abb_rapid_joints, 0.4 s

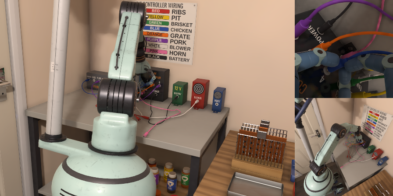R joints -22 34 78 -19 49 -81, 590 196 85, 26 -9 -96, -38 90 -19, 7, tips 0 -16 133, 7 6 129, -7 6 132. Torso joints 236. Base. Camera -882 -491 529, 87 39 -30, 42 -90 4
MoveAbsJ [-22.4,34.0,77.6,-19.0,48.7,-81.0], vmax, fine, tool0;
g_MoveTo 6.8;
Set_thumb [0.0,-15.6,132.7];
Set_index [6.6,6.2,129.2];
Set_middle [-7.4,6.0,131.5];
Set_torso [236.5];
Set_base [0.0,0.0,0.0];

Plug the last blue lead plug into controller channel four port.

MoveAbsJ [-22.6,30.0,87.1,-24.4,33.3,-71.9], vmax, fine, tool0;
g_MoveTo 0.0;
Set_thumb [0.0,-2.4,124.5];
Set_index [-2.4,-1.6,121.8];
Set_middle [2.4,-2.1,121.3];
Set_base [0.2,0.1,0.0];
